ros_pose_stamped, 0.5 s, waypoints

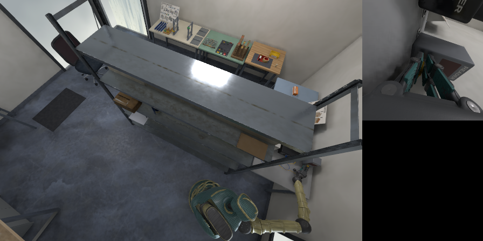R 1122 -334 39, 99 6 -9, 9 2 100, 10. Base. Camera -222 441 1776, 26 33 -91, 80 -60 2
pose: {position: {x: 1.1215, y: -0.3342, z: 0.0389}, orientation: {x: 0.505, y: 0.540, z: 0.487, w: 0.465}}
gripper: {position: 0.0100}
base: {forward: 0.0000, left: 0.0000, turn_left: 0.000}

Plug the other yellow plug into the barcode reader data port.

pose: {position: {x: 1.1285, y: -0.3329, z: 0.0381}, orientation: {x: 0.503, y: 0.541, z: 0.489, w: 0.463}}
gripper: {position: 0.0002}
